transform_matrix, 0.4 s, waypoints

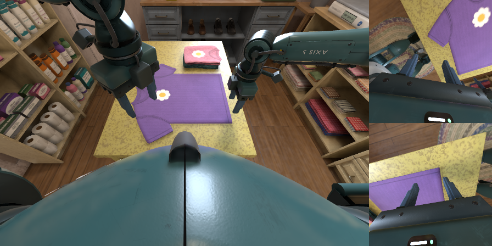R 454 -188 891, 0 1 -100, -100 0 0, 62. L 329 105 1028, 0 0 -100, 80 -60 0, 62. Base. Head 0 56. Camera 100 0 1280, 56 0 -83, 0 -100 0
right matrix: 0.005 -1.000 0.001 0.454 -1.000 -0.005 0.005 -0.188 -0.005 -0.001 -1.000 0.891; gripper: 0.062
left matrix: 0.599 0.801 0.001 0.329 0.801 -0.599 0.001 0.105 0.001 0.000 -1.000 1.028; gripper: 0.062
base: 0.000 0.000 0.000
head: 0.002 0.979

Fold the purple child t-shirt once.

right matrix: 0.006 -1.000 0.002 0.455 -1.000 -0.006 0.007 -0.188 -0.007 -0.002 -1.000 0.881; gripper: 0.054
left matrix: 0.371 0.929 -0.002 0.342 0.929 -0.371 0.004 0.119 0.003 -0.004 -1.000 0.979; gripper: 0.054
